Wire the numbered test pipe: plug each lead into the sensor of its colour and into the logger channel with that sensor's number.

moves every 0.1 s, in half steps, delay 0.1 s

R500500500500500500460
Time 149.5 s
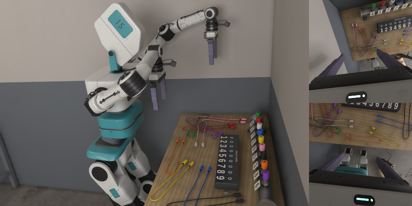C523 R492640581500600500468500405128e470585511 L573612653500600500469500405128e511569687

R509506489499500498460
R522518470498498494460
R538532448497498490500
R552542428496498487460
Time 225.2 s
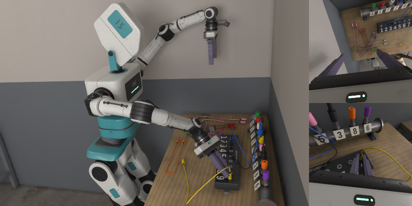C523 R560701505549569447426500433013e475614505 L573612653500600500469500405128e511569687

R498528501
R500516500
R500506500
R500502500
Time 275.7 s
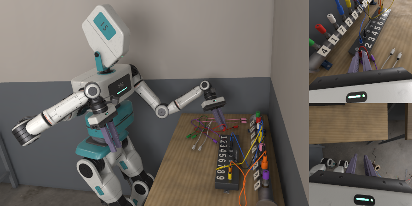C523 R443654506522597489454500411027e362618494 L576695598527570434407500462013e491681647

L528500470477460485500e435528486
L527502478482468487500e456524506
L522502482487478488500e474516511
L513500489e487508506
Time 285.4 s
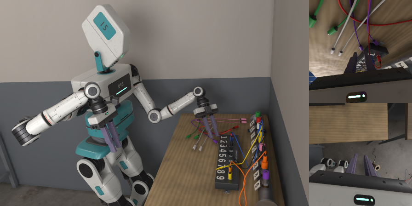C523 R443654506522597489454500411027e362618494 L561703594519580443595500532027e482684641

L502532499500476500500e467522510
L499528498
L500520500
L500514500
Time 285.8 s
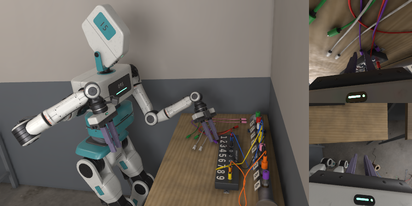C523 R443654506522597489454500411027e362618494 L561710594526580446590500544027e477688643

hold
L500502500
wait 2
L500500500500500500473
hold
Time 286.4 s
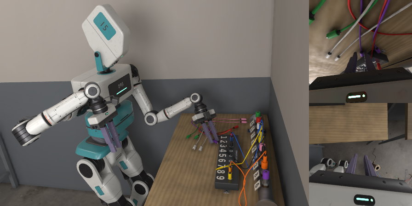C523 R443654506522597489454500411027e362618494 L561711594526580446590500544027e476688644

hold
hold
hold
hold
L500488500
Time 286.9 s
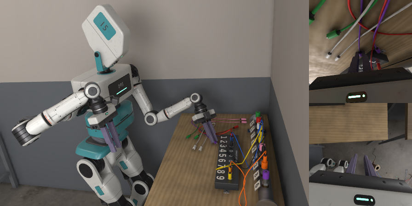C523 R443654506522597489454500411027e362618494 L561711594526580446590500544012e476688644

L500476500500502500500
L496472497505510502500
L496472496511518504500
L493472490519530506500
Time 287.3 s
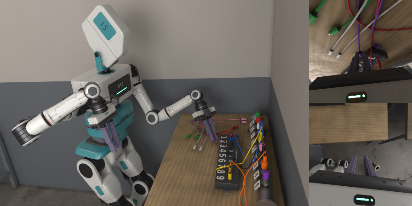C523 R443654506522597489454500411027e362618494 L561706594523582447592500539012e479686643

L489472483524540508500
L486472476528548506500
L486474471531552504500
L487480469533554499500
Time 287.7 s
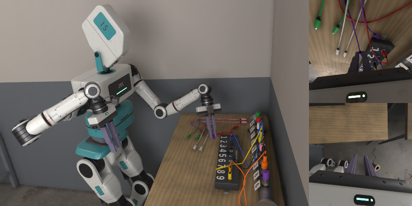C523 R443654506522597489454500411027e362618494 L558701589503591460600500508012e493677641

L487484466532554497500
L488488463530554494500
L490488462530554489500
L492492462530552485500
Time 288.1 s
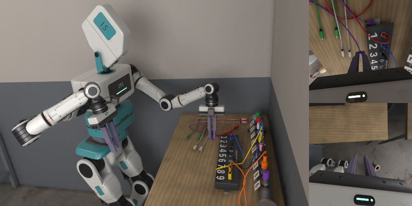C523 R443654506522597489454500411027e362618494 L555697582494599485594500466012e503661635

L495494460528552484500
L497496459526554480500
L499494458525554478500
L500494455521554476500
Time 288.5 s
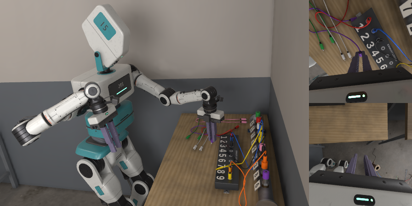C523 R443654506522597489454500411027e362618494 L554696573507600507573500431012e503648625

L503494452518554473500
L507496452517554471500
L511496450513552469500e486514494
L512496447509552469500e496524509
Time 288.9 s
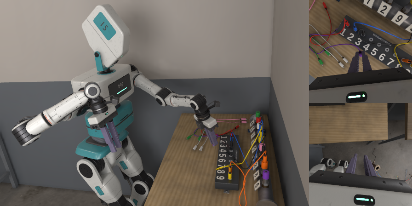C523 R443654506522597489454500411027e362618494 L556695563531594514539500408012e498645618

L513498446506554468500e499534516
L517500445504554467500e500542522
L521498445502554468500
L527498446497554468500
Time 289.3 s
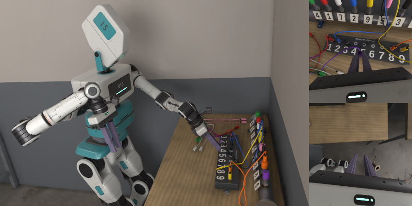C523 R443654506522597489454500411027e362618494 L559694551557582499499500400012e497652621

L529500447493554468500
L529502456490548471500
L527502464490542476500
L526502471491532482500
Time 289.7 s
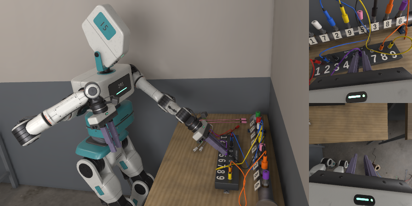C523 R443654506522597489454500411027e362618494 L565695541569567471461500408012e500661631

L522502478494524487500
L514500488496512493500
hold
L500500500
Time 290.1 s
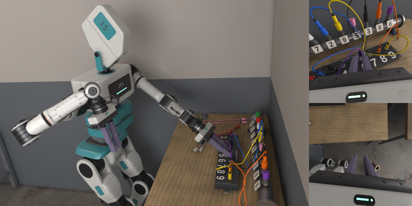C523 R443654506522597489454500411027e362618494 L569695537569560459448500414012e502663636

L500500500500500500500
L500502500
L498512501
L496522502
L496522502
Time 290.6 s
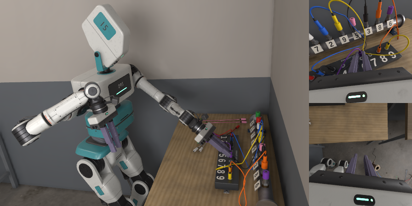C523 R443654506522597489454500411027e362618494 L569696537569560459448500414012e502664637

L498518501
L500516500
L500518500
L500518500
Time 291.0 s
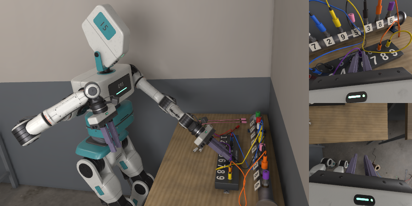C523 R443653506522597489454500411027e362618494 L568699537569559458448500414012e501665637

hold
hold
hold
L500522500
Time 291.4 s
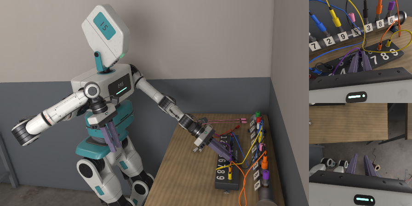C523 R443653506522597489454500411027e362618494 L569700537570559458448500414012e501666637

L500528500
L500536500
L500542500
hold
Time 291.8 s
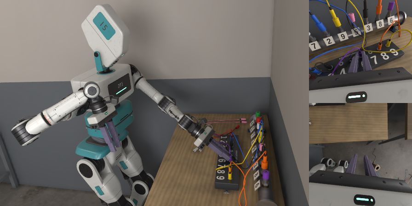C523 R443653506522597489454500411027e362618494 L568700537570557458448501414012e500666637

L500538500
L500520500
L502506499
L502504499
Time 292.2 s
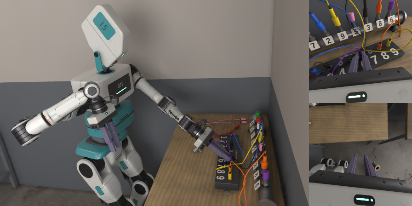C523 R443653506522597489454500411027e362618494 L569701537570558458448500414012e500666637

hold
hold
hold
L500500500
hold
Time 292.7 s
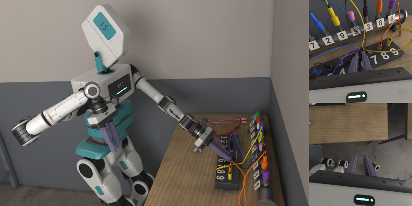C523 R443653506522597489454500411027e362618494 L569701537569560459448500414012e501666636

hold
hold
L500502500500500500515
hold
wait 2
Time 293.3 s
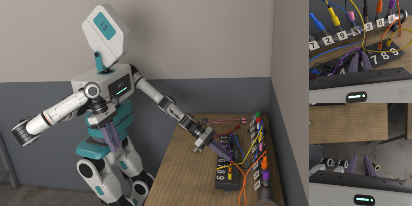C523 R443653506522597489454500411027e362618494 L569701537569560459448500414022e501666637

hold
hold
L492494506
L482488513
L478486518
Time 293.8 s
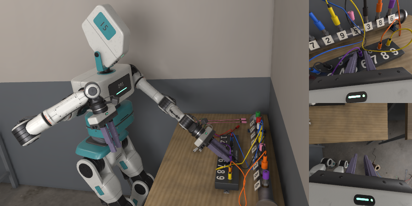C523 R443654505522597489454500411027e362618494 L568701537569560458448500414027e501666637

L478488518501498502500
L476490523505490511500
L471492530511480521500
L468492539514470533500
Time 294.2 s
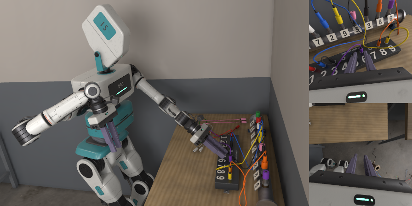C523 R443654506522597489454500411027e362618494 L563698542568563462451500413027e501668640

L465496547516462541500
L463498550516458546500
L461498551513458547500
L461498551508458547500
